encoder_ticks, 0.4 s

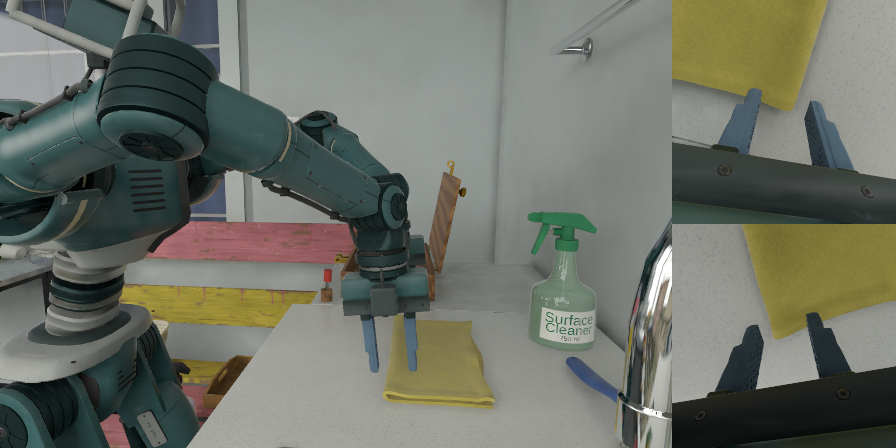R joints 106 28 -121 92 -82 64 -29, 516 -144 959, 11 -2 -99, 99 -3 11, 40. L joints 106 22 -121 87 -79 63 -30, 523 102 960, 12 0 -99, -99 3 -12, 40. Torso joints 436. Base. Camera 523 -733 1236, -14 98 -15, 99 14 0
3255,2371,666,3092,1114,2777,1716,40,3250,2293,671,3042,1145,2767,1701,40,436,0,0,2048

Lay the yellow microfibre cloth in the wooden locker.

3210,2366,654,3074,1083,2738,1715,40,3205,2278,657,3017,1116,2733,1707,40,437,0,0,2048
